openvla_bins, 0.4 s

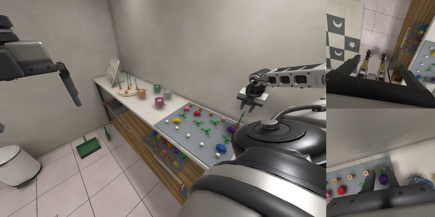R 465 1 608, 28 62 73, 67 43 -61, 30. L -247 6 222, 0 82 57, 71 -41 58, 110. Base. Head -45 35. Camera 504, 0 -82 -57

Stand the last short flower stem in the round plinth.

128 145 140 128 125 126 70 128 128 128 128 128 128 255 128 128 128 128 128
